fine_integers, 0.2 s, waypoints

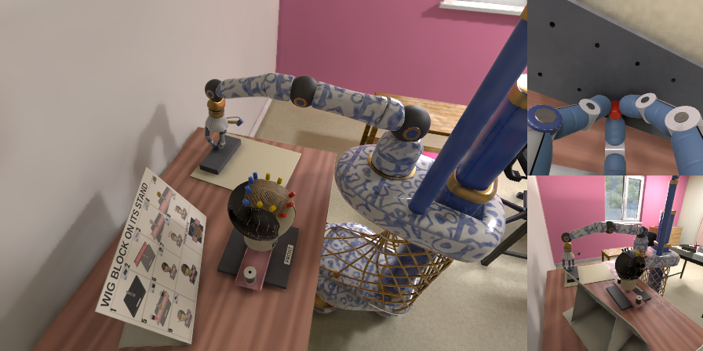R 704 170 53, 5 2 -100, -10 100 1, 9, tips 0 -13 147, 11 7 147, -11 6 147. Base. Camera 48 861 823, 37 -60 -71, -84 -54 2
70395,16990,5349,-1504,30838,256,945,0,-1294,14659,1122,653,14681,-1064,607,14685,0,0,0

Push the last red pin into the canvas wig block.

70395,16990,7849,-1504,30840,256,1099,0,748,13416,-1410,-860,12752,1482,-834,12736,16,-5,-11
